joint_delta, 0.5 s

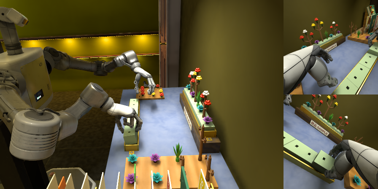R joints 70 63 -87 139 26 -82 103, 564 -161 67, 14 0 -99, 99 -2 14, 46, tips 13 18 134, 26 81 136, 7 81 135, -11 46 60. L joints 41 51 -31 120 64 -66 45, 630 140 112, -9 -41 -91, -92 39 -9, 62, tips 12 -12 134, 25 -89 136, 7 -90 135, -11 -44 71. Torso joints 629. Base. Camera 640 -918 586, -2 91 -42, 100 0 -5

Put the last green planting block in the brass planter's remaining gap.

R513492513460602536462486t501518497i498491498m499490497r500500500 L500500500500500500500501t500500500r500500500 B500500500
